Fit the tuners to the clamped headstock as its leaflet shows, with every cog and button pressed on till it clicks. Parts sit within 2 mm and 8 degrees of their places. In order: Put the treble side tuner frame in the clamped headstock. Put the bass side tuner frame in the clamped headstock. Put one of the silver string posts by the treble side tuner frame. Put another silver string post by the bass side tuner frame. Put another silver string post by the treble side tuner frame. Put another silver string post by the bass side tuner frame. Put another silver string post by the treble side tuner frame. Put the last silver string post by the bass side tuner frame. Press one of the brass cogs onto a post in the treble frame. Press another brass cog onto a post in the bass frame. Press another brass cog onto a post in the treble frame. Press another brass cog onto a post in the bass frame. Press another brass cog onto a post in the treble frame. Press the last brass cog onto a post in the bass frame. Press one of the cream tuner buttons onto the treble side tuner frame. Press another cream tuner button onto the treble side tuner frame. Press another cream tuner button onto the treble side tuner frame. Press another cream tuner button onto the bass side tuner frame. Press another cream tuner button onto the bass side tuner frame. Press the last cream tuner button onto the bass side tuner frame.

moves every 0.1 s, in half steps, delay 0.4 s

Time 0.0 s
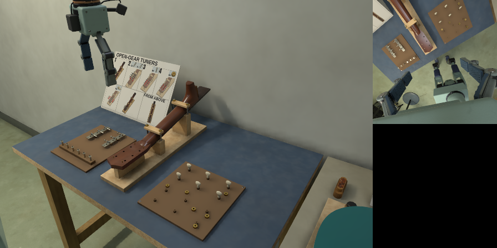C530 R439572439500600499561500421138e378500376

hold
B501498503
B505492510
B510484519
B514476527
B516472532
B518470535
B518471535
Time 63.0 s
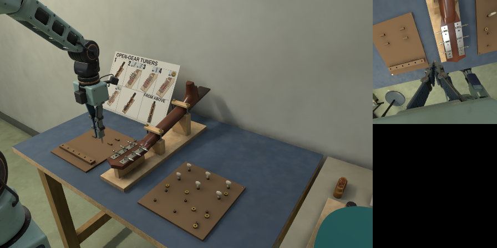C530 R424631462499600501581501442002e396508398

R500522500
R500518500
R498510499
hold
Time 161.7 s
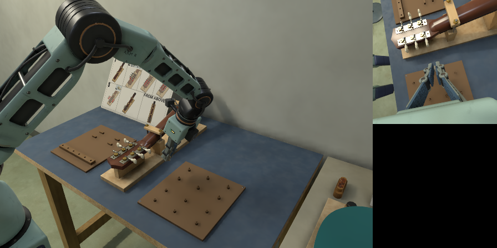C530 R478643452468592524559499581007e453526384

R406484536466500457500
R406498536467500455500
R407510534469500456500
R410524533469502456500
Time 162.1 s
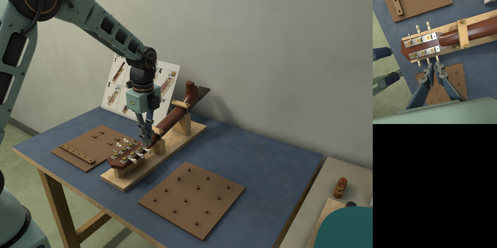C530 R460633459500600501559500581007e426513395

R414538529469502456500
R419556525468500458500
R432566516471500462500
R461562502479500471500
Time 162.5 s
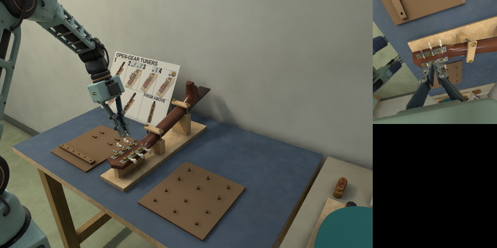C530 R440631467533592477558500581007e408517411

R490550488489500483500
R512530482
R521514482498500499500
R516504488
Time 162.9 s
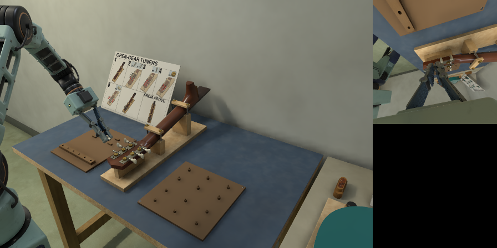C530 R423642472558569457559500581007e390539433

hold
hold
hold
hold
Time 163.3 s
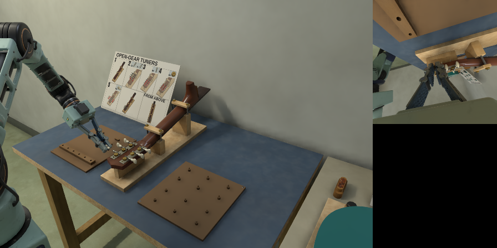C530 R424649469564561454559500581007e387546437

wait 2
R507500495
R513500489
R515500490
R511500492
R508500493
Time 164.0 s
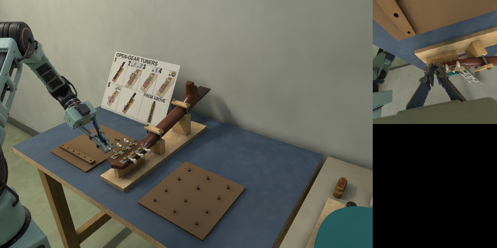C530 R424649469564561454559500581007e387546437

R508500493
R506500497
hold
hold
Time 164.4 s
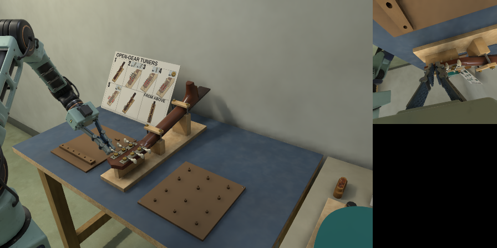C530 R427649467564561454559500581007e389544437

R503500499
R500500500500500500514
R500500500500500500511
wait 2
R499498502
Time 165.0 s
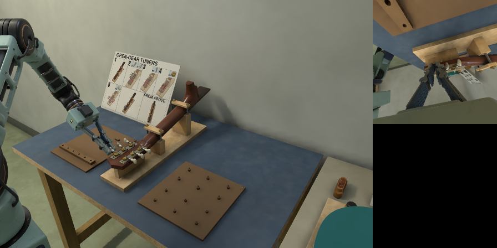C530 R427649466564561454559500581007e389544436

R488490510
R475478516500500500531
R467470519
R465464518
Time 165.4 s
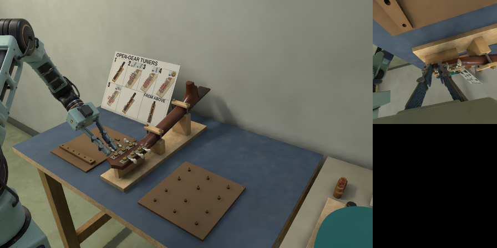C530 R427649466564561454559500581018e389544436

R464452503
R466444484
R469442470
R471446466
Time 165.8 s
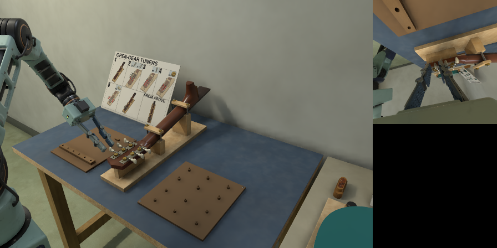C530 R423645469564562454559500581030e387543436

R479460475
R486474488
R493488496
hold
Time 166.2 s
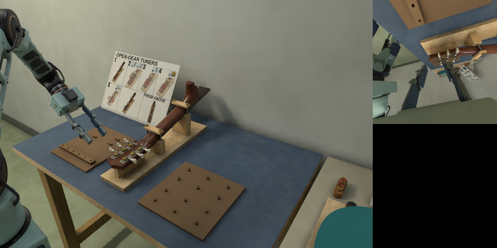C530 R415633467564562454558500581049e384536431

hold
hold
hold
hold
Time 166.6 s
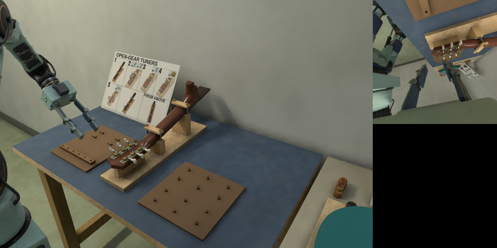C530 R412627463564562454558500581049e383531427

hold
hold
hold
hold
